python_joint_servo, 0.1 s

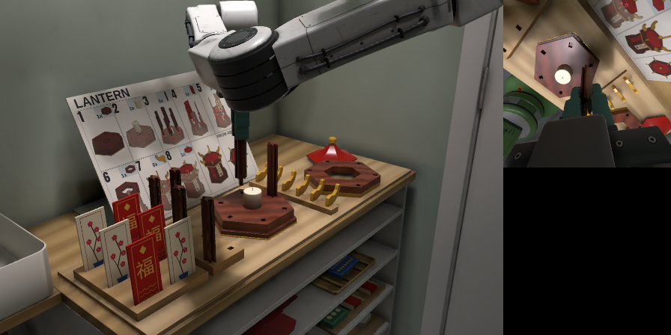R joints -54 67 85 96 -68 -97 -96, 797 26 186, 0 0 -100, 84 -55 0, 17. Torso joints 523. Base. Camera 92 784 527, 62 -69 -38, -75 -66 -1
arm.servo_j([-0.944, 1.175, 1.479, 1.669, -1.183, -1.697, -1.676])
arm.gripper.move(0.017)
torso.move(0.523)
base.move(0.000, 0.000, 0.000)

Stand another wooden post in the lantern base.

arm.servo_j([-0.924, 1.156, 1.487, 1.650, -1.162, -1.684, -1.731])
arm.gripper.move(0.000)
